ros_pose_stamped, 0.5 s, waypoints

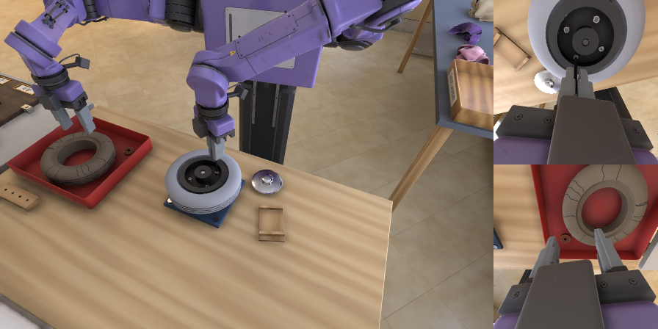R 430 -420 171, 0 0 -100, 0 -100 0, 56. L 423 -50 152, 0 0 -100, -65 -76 0, 8. Base. Camera 888 120 637, -67 -13 -73, -21 98 2
right_pose: {position: {x: 0.4303, y: -0.4199, z: 0.1714}, orientation: {x: 1.000, y: 0.001, z: 0.002, w: 0.000}}
right_gripper: {position: 0.0565}
left_pose: {position: {x: 0.4228, y: -0.0501, z: 0.1515}, orientation: {x: 0.939, y: -0.345, z: 0.001, w: 0.001}}
left_gripper: {position: 0.0081}
base: {forward: 0.0000, left: 0.0000, turn_left: 0.000}

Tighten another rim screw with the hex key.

right_pose: {position: {x: 0.4307, y: -0.4195, z: 0.1717}, orientation: {x: 1.000, y: 0.001, z: 0.002, w: 0.000}}
left_pose: {position: {x: 0.4241, y: -0.0559, z: 0.1515}, orientation: {x: 0.945, y: 0.328, z: -0.001, w: 0.000}}
left_gripper: {position: 0.0000}
